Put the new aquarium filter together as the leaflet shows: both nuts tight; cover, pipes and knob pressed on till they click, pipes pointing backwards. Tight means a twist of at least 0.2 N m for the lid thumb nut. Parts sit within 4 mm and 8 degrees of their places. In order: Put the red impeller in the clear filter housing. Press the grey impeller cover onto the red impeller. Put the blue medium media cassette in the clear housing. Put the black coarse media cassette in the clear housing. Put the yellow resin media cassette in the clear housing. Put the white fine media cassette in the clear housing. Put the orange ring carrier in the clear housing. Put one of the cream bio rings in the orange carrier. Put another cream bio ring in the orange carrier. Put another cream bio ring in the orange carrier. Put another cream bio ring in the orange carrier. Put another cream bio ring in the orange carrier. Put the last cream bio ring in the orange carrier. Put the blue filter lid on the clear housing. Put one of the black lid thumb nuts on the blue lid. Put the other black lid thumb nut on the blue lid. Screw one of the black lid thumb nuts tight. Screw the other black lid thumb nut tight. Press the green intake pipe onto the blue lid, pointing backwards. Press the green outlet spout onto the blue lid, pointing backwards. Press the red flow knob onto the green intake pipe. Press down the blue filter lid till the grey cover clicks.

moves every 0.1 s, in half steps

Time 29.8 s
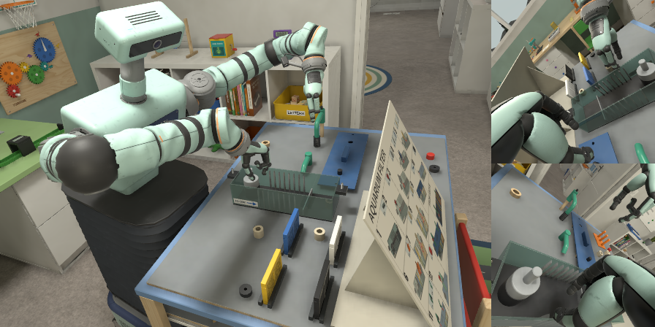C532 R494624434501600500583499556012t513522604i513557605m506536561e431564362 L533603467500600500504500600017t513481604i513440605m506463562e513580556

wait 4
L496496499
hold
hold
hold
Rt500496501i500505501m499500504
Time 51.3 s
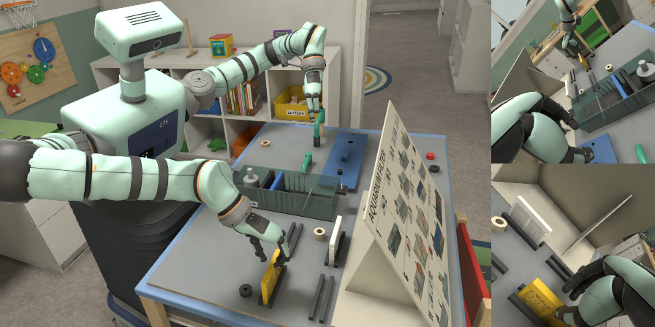C532 R498632368500600500592500462018t513524605i520555606m505555605e410559353 L533602467500600500504500600017t513481604i513440605m506463562e513580556

R497532500m500502500
R496516502
R496504502
hold
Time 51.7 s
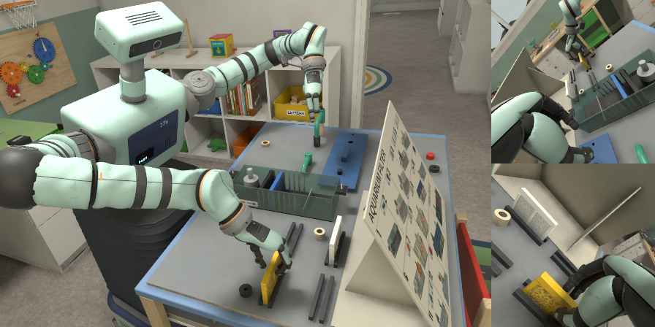C532 R498635368500600500592500462020t513523605i520556605m505556605e411562352 L533602467500600500504500600017t513481604i513440605m506463562e513580556

hold
Rt500503500i500498500m500497500
Rt500506500i500495500m500495500
Rm500495500
Rt500505500i500495500m500495500
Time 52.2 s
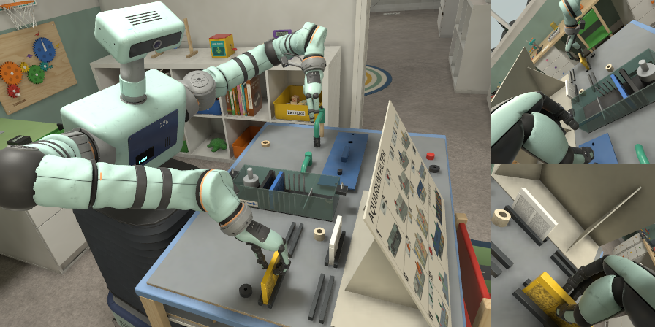C532 R498635368500600500592500462011t513528605i520552605m505551605e411562352 L533602467500600500504500600017t513481604i513440605m506463562e513580556

Rt500505500i500495500m500495500
Rt500505500i500495500m500495500
Rt500500499m500499500
Rt501506498i499498499m500497498
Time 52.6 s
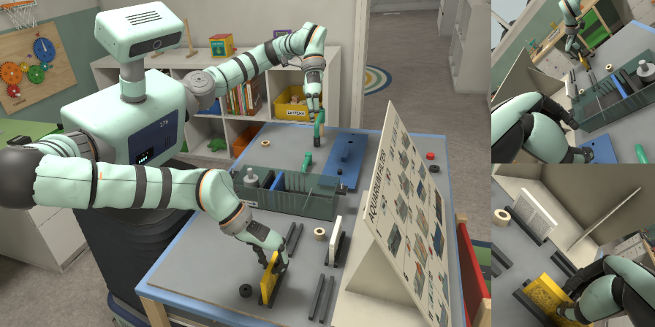C532 R498635368500600500592500462008t513528605i521548606m505549606e411562352 L533602467500600500504500600017t513481604i513440605m506463562e513580556

Rt501512496i499496498m500495497
Rt502516495i499495498m500494497
hold
R499494502i498494498m499493497
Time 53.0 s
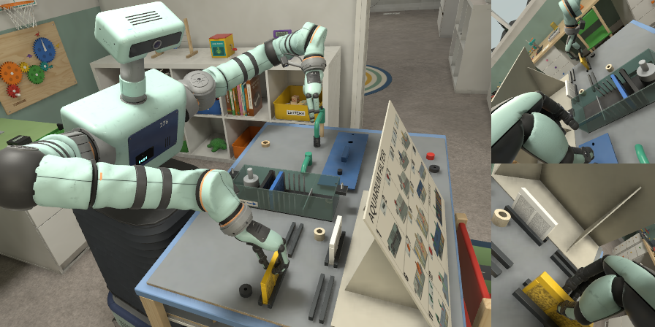C532 R498635368500600500592500462005t513531605i520549605m506548605e411562352 L533602467500600500504500600017t513481604i513440605m506463562e513580556

R499486502t501514495
R499462502i498493497
R499438507
R503412528
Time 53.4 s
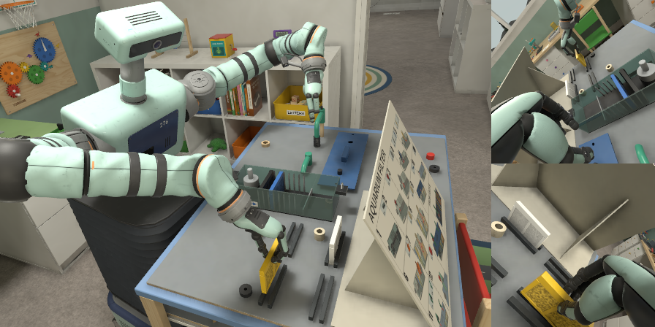C532 R498625369500600501592500462005t513531605i519548605m505548605e409558353 L533602467500600500504500600017t513481604i513440605m506463562e513580556

R508398553501500498500e507446532
R513414584503500500500e526448540
R520438608504500498500e547460547
R523464619504500498500e557466553
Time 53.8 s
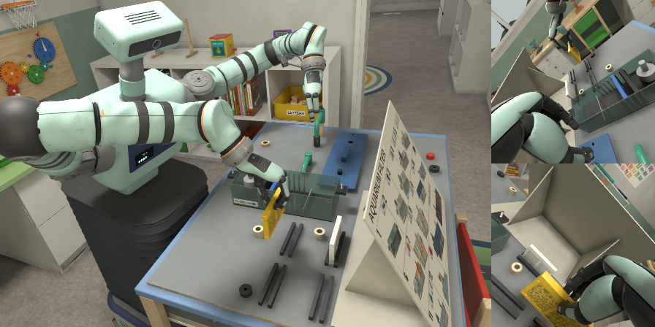C532 R502609389502600503592499462005t513531605i519548605m505548605e414547361 L533602467500600500504500600017t513481604i513440605m506463562e513580556

R524482624507500498500e562470560
R523492626507500498500
R521500624505500497500
R521506624505500497500
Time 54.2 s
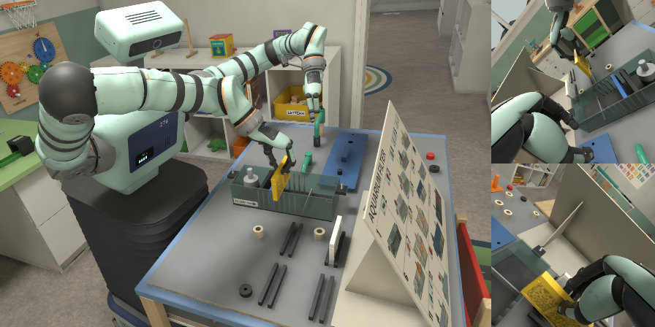C532 R508609418503600506592500461005t513531605i519548605m505548605e427541376 L533602467500600500504500600017t513481604i513440605m506463562e513580556

R519516618505500497500
R515524588505500497500
R509530555
R502520525
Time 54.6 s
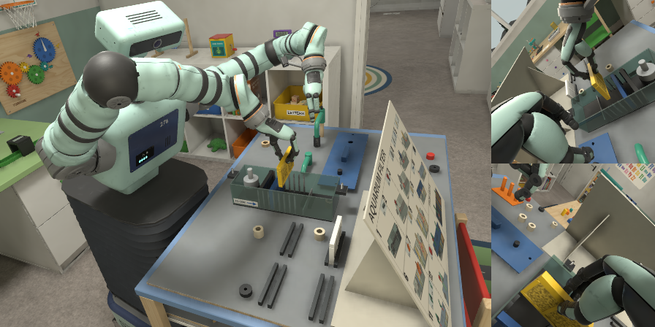C532 R511615435504600509592500461005t513531605i519548605m505548605e438541390 L533603467500600500504500600017t513481604i513440605m506463562e513580556

hold
R496496499501498498500
hold
hold
R498498499
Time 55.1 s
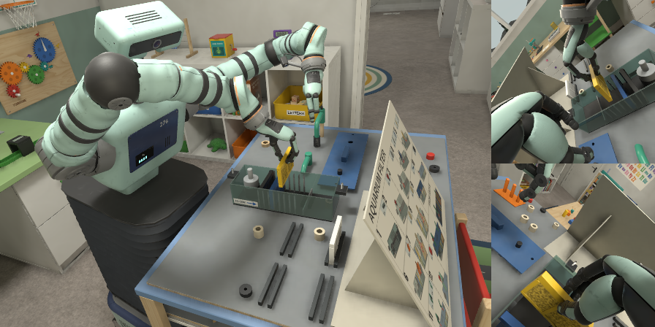C532 R511615435504599509593499462005t513531605i519548605m505548605e439542390 L533602467500600500504500600017t513481604i513440605m506463562e513580556

hold
R497498497
hold
R497496497
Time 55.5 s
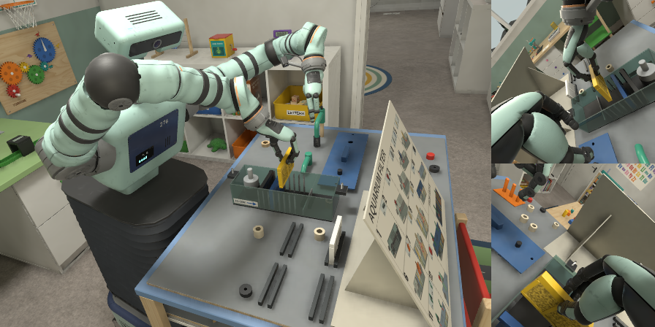C532 R511615435505599509593499462005t513531605i519548605m505548605e439542390 L533602467500600500504500600017t513481604i513440605m506463562e513580556

hold
hold
R494502501500498500500
R493508502501494498500t500514495
R494512498
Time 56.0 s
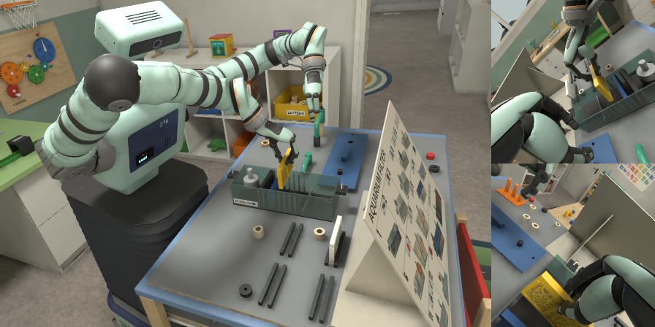C532 R511616435505599510593499464005t513531605i519548605m505548605e439543389 L533602467500600500504500600017t513481604i513440605m506463562e513580556

R495512493
R495512496497500500500
R497512500496500502500
R499512504492500504500
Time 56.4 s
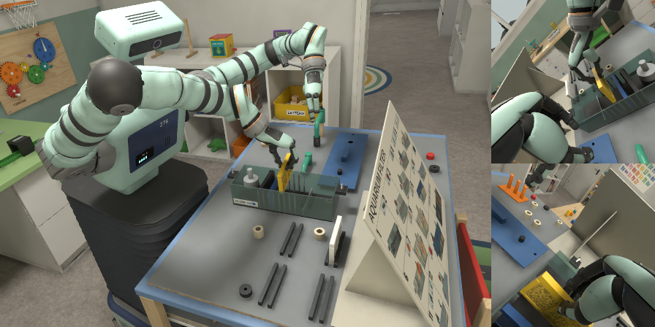C532 R511620435504600509593499465005t512531604i519548605m505548605e440544389 L533602467500600500504500600017t513481604i513440605m506463562e513580556

R501514508488500505500
R501522508489500504500i500494498
R499532507493500502500
R499540502496500502500
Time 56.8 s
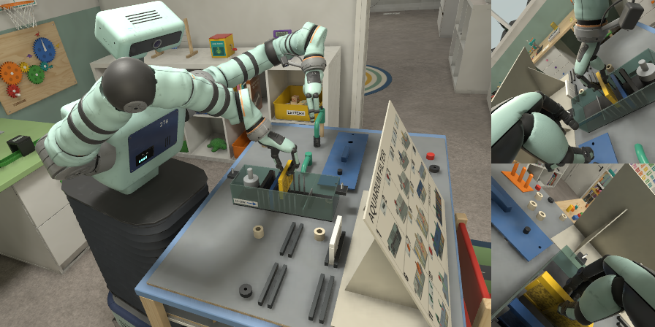C532 R511624436501600501594500465005t512531604i520548605m505548605e444546394 L533602467500600500504500600017t513481604i513440605m506463562e513580556

R497544500
R497536500e515518507
R497524500e510514503
R497510500e507512498
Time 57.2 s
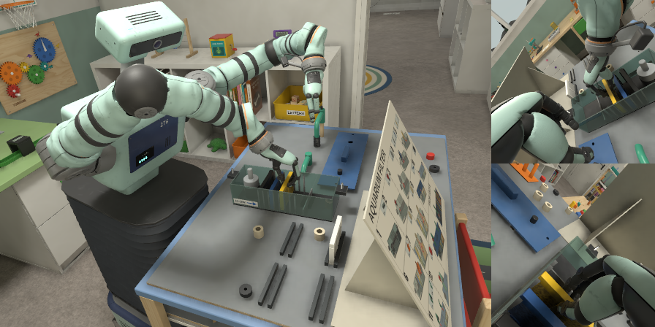C532 R511634436500600500593500465005t512531605i521548605m505548605e448550396 L533602467500600500504500600017t513481604i513440605m506463562e513580556

hold
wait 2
Lt500501500i500499500
Lt500507502i501491502m499499510
Lt500517501i503481501m498489528
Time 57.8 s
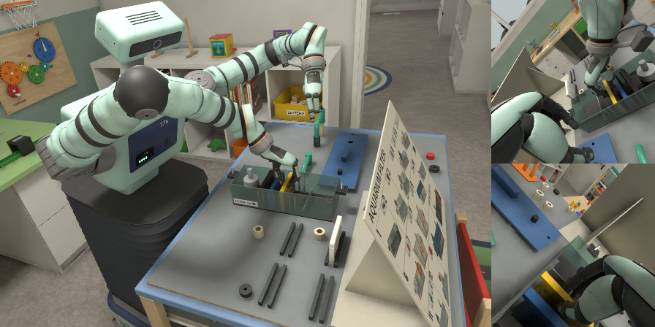C532 R511634436500600500594500465005t512531604i521548605m505548605e448550396 L533602467500600500504500600019t513482605i513438606m505464564e513580556

Lt500525500i505478500m499463540
Lt500523498i505481498m500451532
Li504488497m502459515
Lm502476502
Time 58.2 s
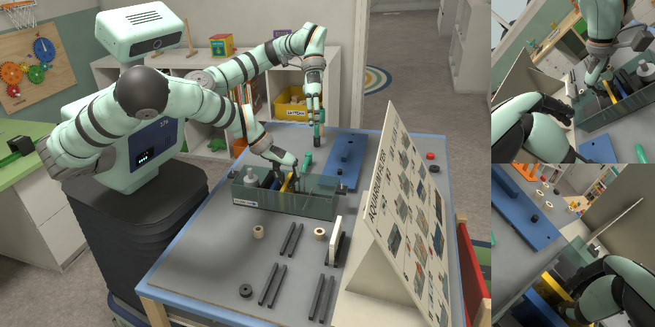C532 R511634436500600500594500465005t512531604i521548605m505548605e448550396 L533602467500600500504500600073t513506605i518415606m504426605e513580556

hold
Li501497499
Lm500499500
hold
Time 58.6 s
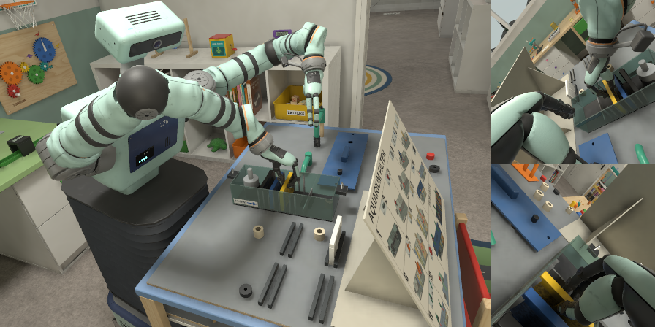C532 R511634436500600500594500465005t512531604i521548605m505548605e448550396 L533602467500600500504500600081t512510603i520413605m506411605e513580556

Rt501513495 Lt500498501i501500500
Rt501506498i499497499m500497499 Lt500490501i500506500m500506500
R497496500t500499500i500501500m500501500 Lt500484501i500511500m500512500
Lt500489501i500511500m500512500
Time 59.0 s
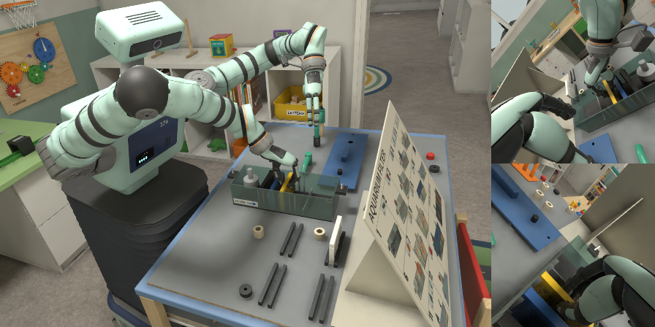C532 R511634436500600500594500465007t513530605i520549605m505549606e448550396 L533602467500600500504500600073t512503604i520419606m506416605e513580556

R497494500t500499500i500502500m500502500 Lt501492500i500511500m500512500
Rt500498500i500502500m500502500 Li500512500m500512500
R496494499t500497500i500503500m500503500 Lt500498498i500511500m500512500
R495480496t500496500i500504500m500504500 L497496482500492500500t500494499i500511500m500512500
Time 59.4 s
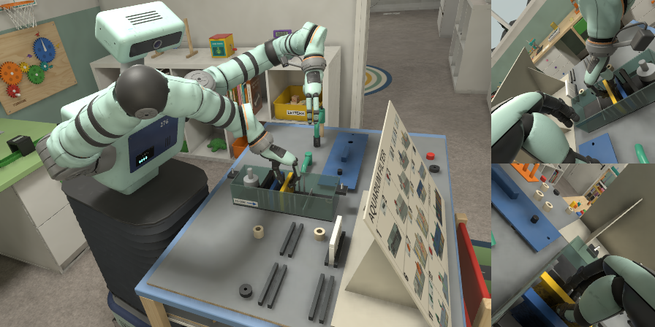C532 R511634436500600500594500465011t512528605i521551605m505551606e447550396 L533602467500600500504500600052t513495605i520432606m506429605e513580556

R492458494i500502500 L497494453500480500500t500489500i500510500m500512500
R472446474501504498500 L496502424501466498500t500489500i500506500m500505500
R440446444500508500500 L497514398501454498500t500489500i500504500m500506500
R421452423500510500500i499500500 L497520382498448499500t500500499i500502500m500502500
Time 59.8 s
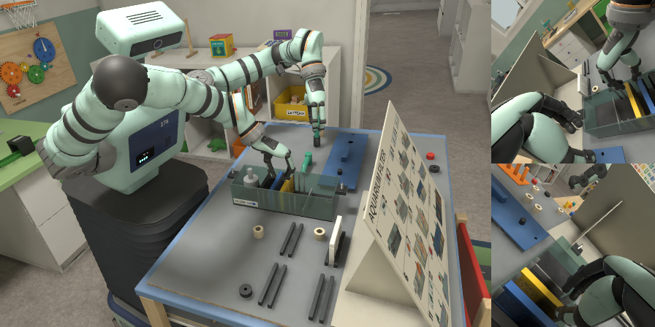C532 R505624430501600500592499462017t512524605i521554605m505554606e439542390 L533604452499600501480499598029t513483605i520442606m506441605e520581543

R413458417500512500500 L498524378498446499500t500496499i500505499m500506499
R412464418499512502500e417484428 L498528381498444499500t500497500i500501500m500501500
R412466418497512503500e411498423 L497530382498444496500
R413468417499512504500e405516418 L497530382498446496500t500497500
